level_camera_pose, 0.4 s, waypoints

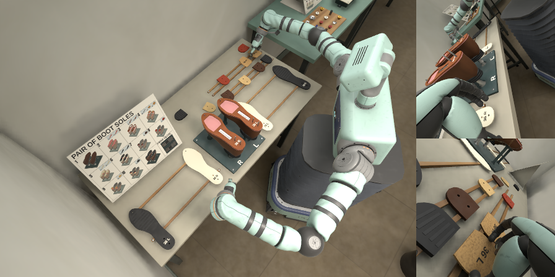R 273 1136 1190, 0 100 1, -66 0 -75, 33, tips 13 8 93, 13 70 92, 6 37 54. L 80 1023 294, 0 100 0, -22 0 -98, 63, tips 13 -1 105, 18 -77 105, 3 -77 105. Base. Camera 1158, 0 88 47, 100 1 0
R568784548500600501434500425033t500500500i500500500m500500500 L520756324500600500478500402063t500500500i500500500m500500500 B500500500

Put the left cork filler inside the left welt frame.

R568780548500600501434500425018t500508499i501493498m500501499 L520756324500600500478500403063t500501500
